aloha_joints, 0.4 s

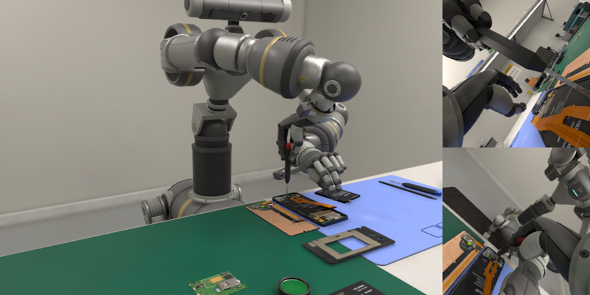R joints 118 10 -118 40 132 -115 -156, 673 -137 107, -12 2 -99, -99 -6 12, 2, tips 12 32 104, 20 47 106, 4 46 105, -8 36 47, -19 35 43. L joints 79 11 -82 76 -42 -46 83, 781 -107 55, 82 -10 -57, -48 43 -77, 19, tips 13 -24 104, 20 -55 105, 6 -55 105, -8 -34 56, -18 -32 50. Torso joints 164. Camera 1250 -619 298, -86 46 -23, 48 88 0
[1.377, 0.187, -1.427, 1.334, -0.739, -0.811, 1.449, 0.23, 0.013, -0.024, 0.104, 0.020, -0.055, 0.105, 0.006, -0.055, 0.105, -0.008, -0.034, 0.056, -0.018, -0.032, 0.050, 2.063, 0.179, -2.064, 0.701, 2.303, -2.007, -2.731, 0.02, 0.012, 0.032, 0.104, 0.020, 0.047, 0.106, 0.004, 0.046, 0.105, -0.008, 0.036, 0.047, -0.019, 0.035, 0.043, 0.164]

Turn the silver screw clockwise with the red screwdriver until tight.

[1.378, 0.186, -1.427, 1.333, -0.739, -0.810, 1.449, 0.23, 0.013, -0.023, 0.104, 0.021, -0.055, 0.105, 0.006, -0.055, 0.105, -0.008, -0.034, 0.055, -0.018, -0.032, 0.050, 2.057, 0.176, -2.063, 0.693, 2.299, -2.007, -2.735, 0.00, 0.014, 0.042, 0.100, 0.018, 0.040, 0.103, 0.004, 0.041, 0.103, -0.008, 0.037, 0.047, -0.018, 0.035, 0.043, 0.164]
